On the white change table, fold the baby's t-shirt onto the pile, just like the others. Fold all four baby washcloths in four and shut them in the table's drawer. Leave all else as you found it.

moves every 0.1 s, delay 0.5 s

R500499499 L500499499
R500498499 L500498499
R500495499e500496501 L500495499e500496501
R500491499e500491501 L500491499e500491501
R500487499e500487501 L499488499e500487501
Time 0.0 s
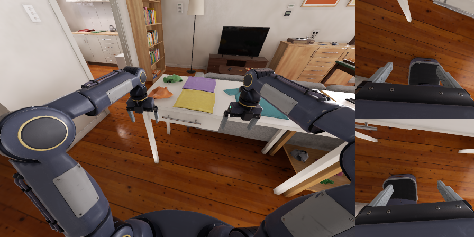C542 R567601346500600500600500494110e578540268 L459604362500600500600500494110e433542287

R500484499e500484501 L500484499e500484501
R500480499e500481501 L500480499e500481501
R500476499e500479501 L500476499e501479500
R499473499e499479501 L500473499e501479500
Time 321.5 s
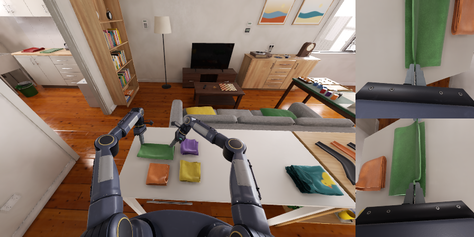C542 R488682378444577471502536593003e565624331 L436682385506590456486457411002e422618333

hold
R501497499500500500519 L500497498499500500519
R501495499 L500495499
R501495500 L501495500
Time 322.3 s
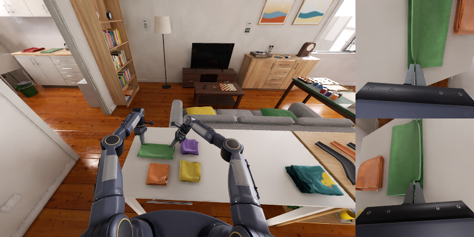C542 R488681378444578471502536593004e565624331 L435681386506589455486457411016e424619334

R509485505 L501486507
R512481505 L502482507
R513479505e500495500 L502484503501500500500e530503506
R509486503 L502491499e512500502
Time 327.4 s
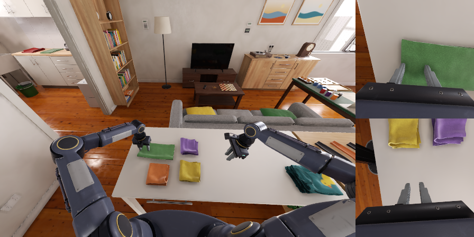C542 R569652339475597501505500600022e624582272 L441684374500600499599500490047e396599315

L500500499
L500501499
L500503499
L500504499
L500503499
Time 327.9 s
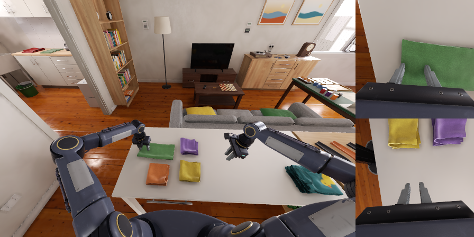C542 R569652339475597501505500600022e624582272 L441684374500600499599500490047e395599315

L500503499
hold
hold
L500503499500500500493
hold
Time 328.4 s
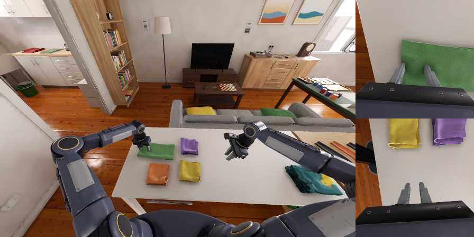C542 R569652339475597501505500600022e624582272 L441685374500600500599500490047e396599316

hold
hold
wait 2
L499503498500500500493
hold
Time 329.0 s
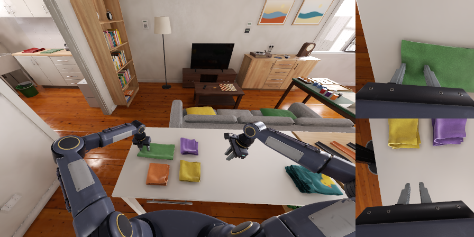C542 R569652339475597501505500600022e624583272 L441685374500600500599500490041e396599316

L500503499
hold
L500503498500500500492
hold
hold
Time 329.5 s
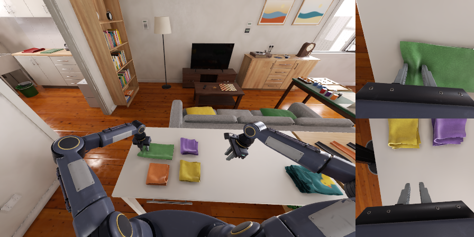C542 R569652339475597501505500600022e624583272 L441685374500600500599500489034e396599316

hold
L500504498500500500493
hold
L500503499
hold
L500503499499500499492
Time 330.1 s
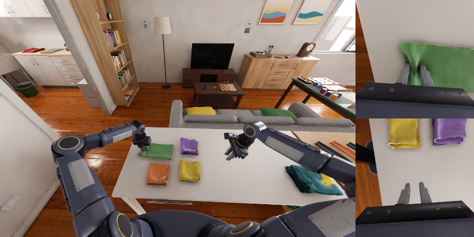C542 R569652339475597501505500600022e624582272 L441685374500600500599500489026e396599316

hold
L499504498500500500500
hold
L500503498500500500493
L500503498500500500493
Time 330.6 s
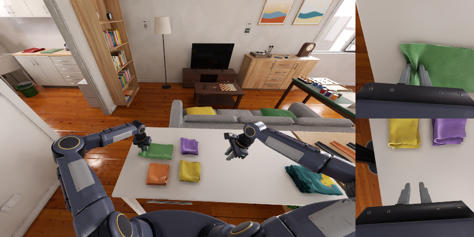C542 R569652339475597501505500600022e624582272 L441685374500600500599500489013e396599316

L500503499500500500495
L499503499500500500495
L499504498
L500503498
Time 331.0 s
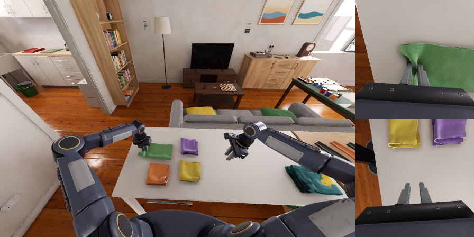C542 R569652339475597501505500600022e623582272 L441685374500600500599500489009e396599316

hold
hold
hold
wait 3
L500496499
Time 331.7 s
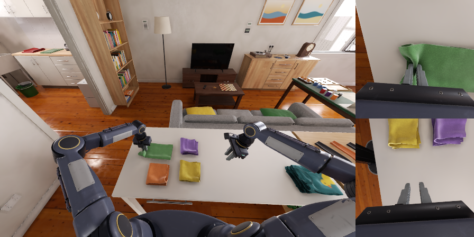C542 R569652339475597501505500600022e624582272 L442685374500600500599500489008e396599316

L501492498
L502487498
L504482498
L507479498500500502500
L510479498500500503500
L512482498500500503500e509493505
L514485498500500503500
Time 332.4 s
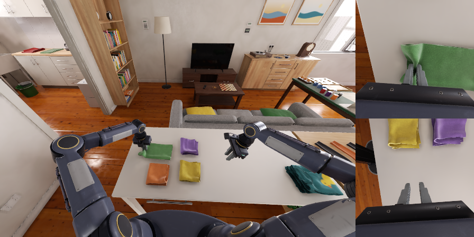C542 R569652339475597501505500600022e624582272 L442681373500600500599500489007e396597315

L516489498500500504500
L517491498500500505500
L515493497500500504500
L512496498
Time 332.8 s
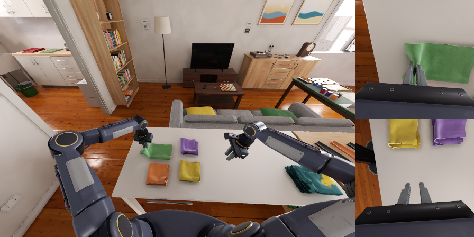C542 R569652339475597501505500600022e624582272 L447673373496600500599504490007e399592316

L506498498500500501500
hold
hold
hold
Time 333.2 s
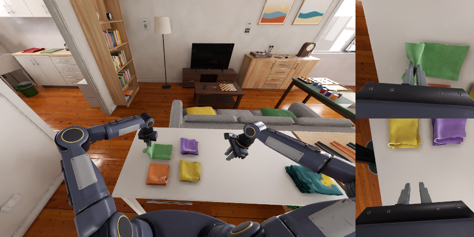C542 R569652339475597501505500600022e623582272 L453670372491600500599509490007e405589319

hold
L504500499501500502500
L509500498501500503500
L514500497501500505500
L517501497501500506500
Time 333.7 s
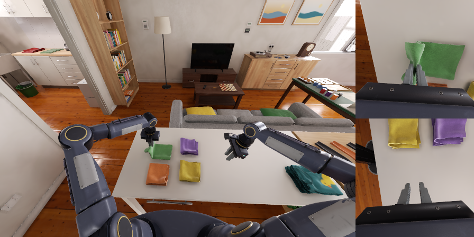C542 R569652339475597501505500600022e624582272 L455669372490599500599510490007e407588320

L518502497501500506500e519504512
L516503497500500506500
L516505497500500505500
L516507497501500505500
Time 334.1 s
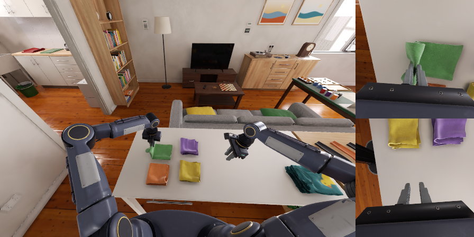C542 R569652339475597501505500600022e624582272 L460670372485599501598515490007e410588322

L515509497501500506500
L514511497501500506500
L511512498500500506500
R499499499 L510513498500500506500
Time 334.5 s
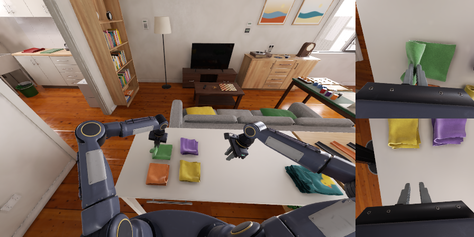C542 R569652339475597501505500600022e623582272 L466671371478597501597522490007e418589327

L509511498501500505500
L506508498501501504500
L502505498
hold
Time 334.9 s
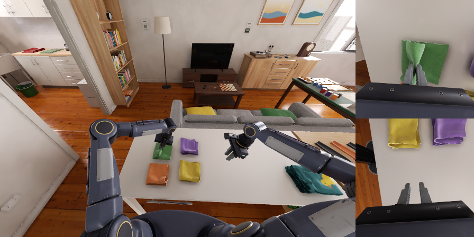C542 R569652339475597501505500600022e623582272 L473677370468595502594532490007e428592331

hold
hold
hold
L500497499500500500525e499503501
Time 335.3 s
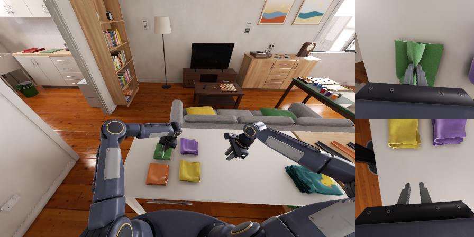C542 R569652339475597501505500600022e623582272 L475680369464593503593536490007e433594333

L500495499
L501494499
L502494499
L503495500
L502495500
L502491499
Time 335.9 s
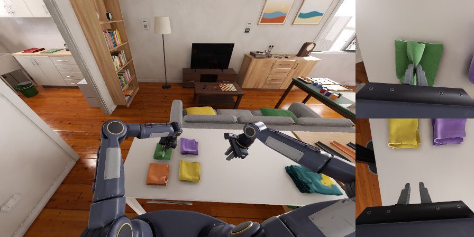C542 R569652339475597501505500600022e623582272 L476680369464593503593536490012e433594333

L502485498
L502481498
L502480499
L501486499
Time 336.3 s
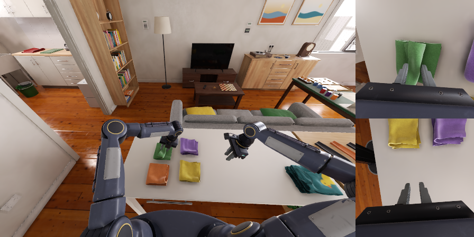C542 R569652339475597501505500600022e623583272 L477677369464593503593536490032e434593333

hold
hold
hold
hold
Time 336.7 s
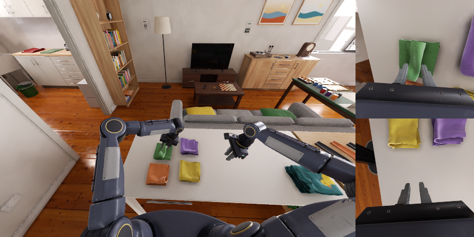C542 R569652339475597501505500600022e623582272 L478670369464593503593536490032e434589332

hold
L498500500
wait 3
L497500498499500496506
L495501497499499492519e480503496
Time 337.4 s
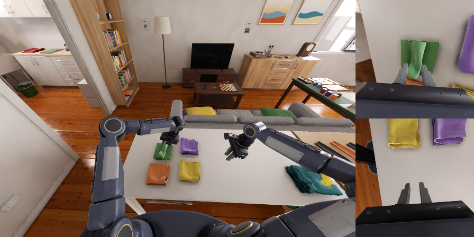C542 R569652339475597501505500600022e623582272 L478669369464593503593536490032e434588332

L492501497500499488500e472503493
L492501497500500485531e467503490
L493503496499500484500
L494504497498500484517
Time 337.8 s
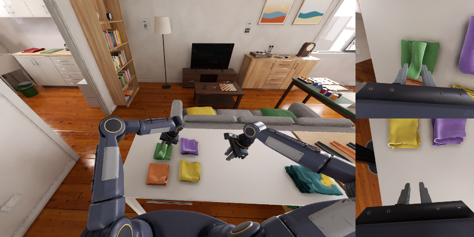C542 R569652339475597501505500600022e623582272 L477669369468595502594532490032e433588331

L496507498499500484500
L497510498499500484500
L498513498499500486500
L500516499500500488500
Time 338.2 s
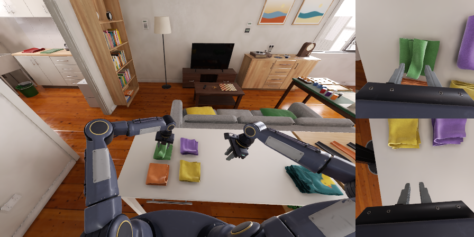C542 R569652339475597501505500600022e623582272 L475670368486599501599514490063e419590327

L502515499500500492500e488519498
L503512498500500496500
L502506499500500498500
hold
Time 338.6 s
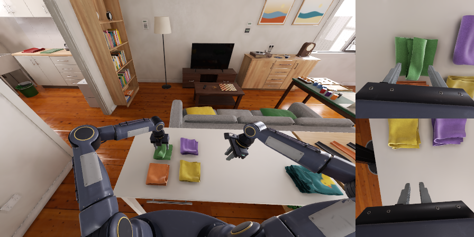C542 R569652339475597501505500600022e624582272 L474675368511599499599489490066e408595323

hold
hold
hold
L502499499
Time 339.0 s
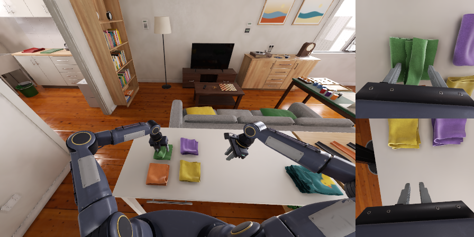C542 R569652339475597501505500600022e624582272 L475680368517598499598483490066e404600323

L505499499
L508499499501500499500
L509498498501500498500
L509497498
L509496499500500499500
L509495499500500499500
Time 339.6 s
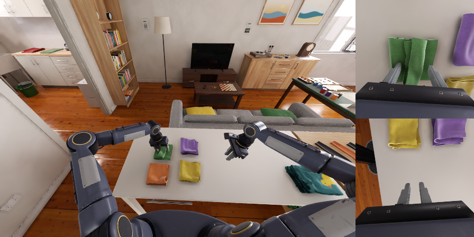C542 R569652339475597501505500600022e624582272 L475680368517598499598483490066e405600323

L509494498500500498500
L509494498
L509494498500500499500
L509495498500500499500
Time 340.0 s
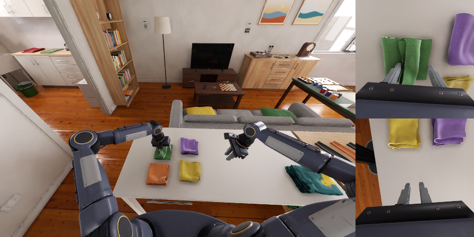C542 R569652339475597501505500600022e623582272 L480679367519598499598481490066e406600324

L508496498e502503502
L509497498500500499500
L509498498500500499500
L510498498500500498500
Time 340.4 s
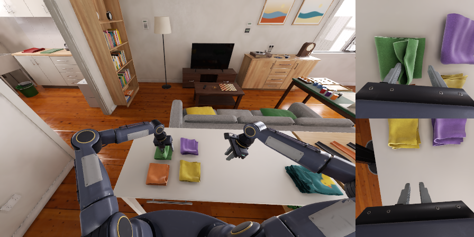C542 R569652339475597501505500600022e623582272 L484677367521598499597479490066e408599325

L510498498
L509498499500500499500
L509498499500500498500
L508497498
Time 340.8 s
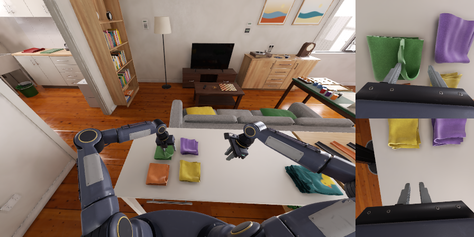C542 R569652339475597501505500600022e623582272 L488675366522597499597478490066e410600326

L506497498
hold
hold
hold
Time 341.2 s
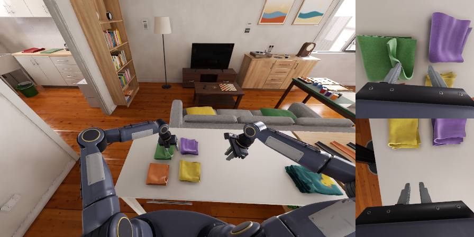C542 R569652339475597501505500600022e623582272 L492675366525597499596475490066e412600327

hold
L499501499500500500496
L498503500500500500489
L497505500
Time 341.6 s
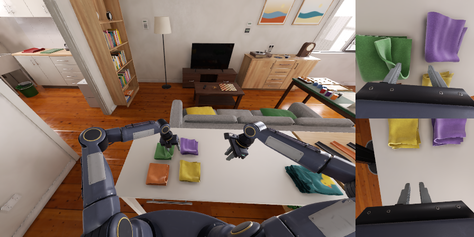C542 R569652339475597501505500600022e623582272 L494674366525597499596475490066e413600328

L497506499500500501480
L499507499500500502500
L501507499501500502483
L502506499e503507503
L503506499500500502491e506505504
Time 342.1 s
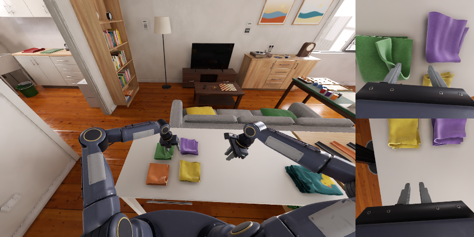C542 R569652339475597501505500600022e623582272 L493676366525597499596475490066e413601328

L503505500e507503504
L505504499500500502496
L505502499
L505499499500500501500
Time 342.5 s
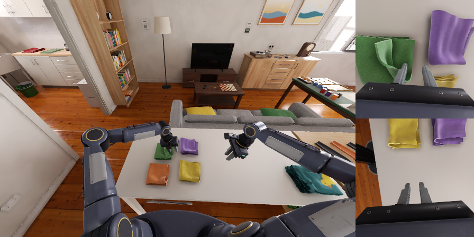C542 R569652339475597501505500600022e623582272 L494679366523597499597477490030e414602329

L503495499
L502492498
L501491499
L500491499501500501500
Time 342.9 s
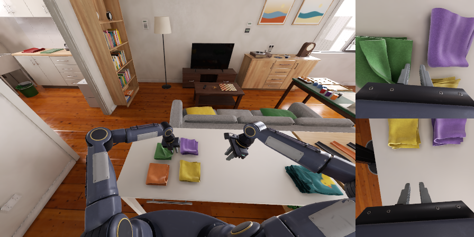C542 R569652339475597501505500600022e623582272 L496681366520598499597480490024e417603330

L499492499
L499492499
L499492499
L499492499
